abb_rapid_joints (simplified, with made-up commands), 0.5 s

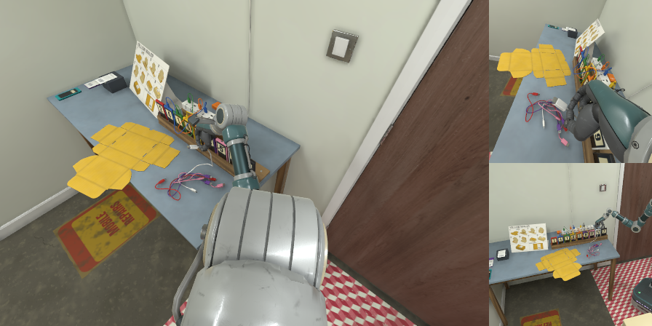R joints 1 22 68 99 32 -85 -1, 320 -609 1036, 28 22 -93, 61 -79 -1, 0, tips 18 38 107, 19 52 109, 7 45 63, -10 42 56, -22 41 51. Torso joints 883. Base. Head -80 49. Camera 65 -83 1601, 12 -65 -76, -98 -18 0
MoveAbsJ [1.5,21.9,68.3,98.8,32.3,-85.4,-1.0], v10, fine, tool0;
g_MoveTo 0.0;
Set_thumb [17.5,38.0,106.7];
Set_index [19.0,51.7,108.5];
Set_middle [6.7,45.2,63.3];
Set_ring [-10.0,42.5,56.4];
Set_little [-21.7,41.3,51.3];
Set_torso [882.7];
Set_base [0.0,0.0,0.0];
Set_head [-79.8,48.8];

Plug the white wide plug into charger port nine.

MoveAbsJ [-6.0,38.9,66.2,80.7,32.1,-77.4,-21.1], v300, fine, tool0;
Set_thumb [19.6,55.0,95.7];
Set_index [23.0,35.7,96.6];
Set_middle [6.6,45.4,63.1];
Set_ring [-10.1,42.8,56.8];
Set_little [-21.6,42.1,50.7];
